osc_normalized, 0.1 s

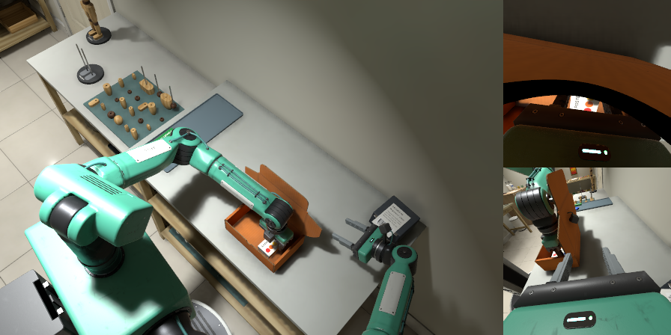R 671 -161 167, -15 93 -34, 99 15 -1, 60. L 525 -14 19, 0 0 -100, 12 -99 0, 54. Base. Camera 88 -427 1380, 35 43 -83, 79 -62 0

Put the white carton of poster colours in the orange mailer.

[0.000, 0.000, 0.000, 0.000, 0.000, 0.000, -0.08, 0.000, 0.000, 0.000, 0.000, 0.000, 0.000, -0.19, 0.000, 0.000, 0.000]
